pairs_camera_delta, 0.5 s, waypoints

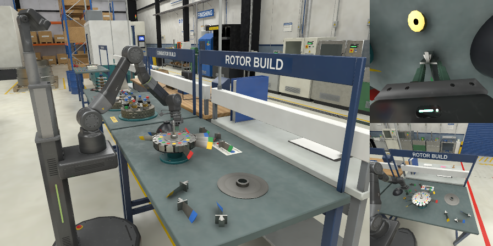R -48 80 1688, 8 100 5, -20 -4 98, 30. Base. Camera 593, -3 -96 -29

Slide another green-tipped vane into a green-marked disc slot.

position x=+0 y=-8 z=-3 grip=-30 | base forward=+0 left=+0 turn_left=+0.0
